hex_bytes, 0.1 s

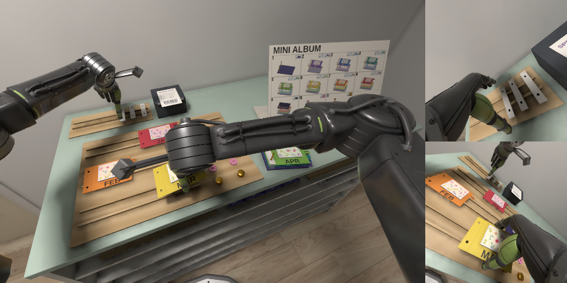R -81 395 276, 1 100 2, -35 -1 94, 86, tips 15 -4 125, 23 98 127, 6 97 125, -9 40 59, -21 39 54. L -360 418 587, -10 99 -3, 43 2 -90, 96, tips 15 12 123, 21 -106 124, 4 -106 126, -12 -107 122, -28 -105 102. Base. Head 6 46. Camera 1273, 0 72 70, 100 0 0

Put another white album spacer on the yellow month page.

6E37F87EC7FF8008404148008008008008008008008008007FB8057F18008008008068037FD800800800000800800800800800800800800800800800800800800800800800800800800
